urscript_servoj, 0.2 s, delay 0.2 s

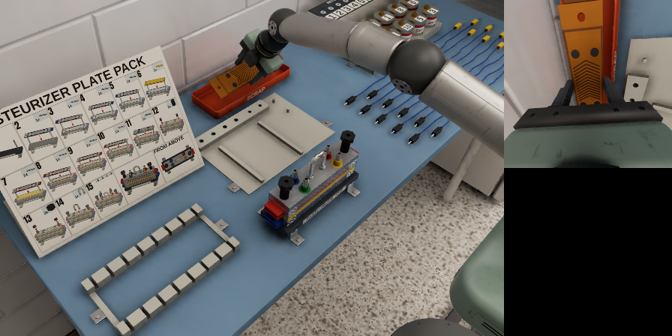R joints -17 67 -33 49 39 40 76, 859 56 945, 52 1 -85, -85 -1 -52, 57. Torso joints 548. Base. Camera 95 825 1724, 47 -50 -73, -70 -71 4
servoj([-0.2945, 1.1634, -0.5686, 0.8502, 0.6825, 0.7055, 1.3308])
rq_move(122)
set_torso([0.548])
set_base([0.000, 0.000, 0.0000])

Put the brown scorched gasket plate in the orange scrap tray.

servoj([-0.2825, 1.1974, -0.5687, 0.8043, 0.6829, 0.7099, 1.3447])
rq_move(146)
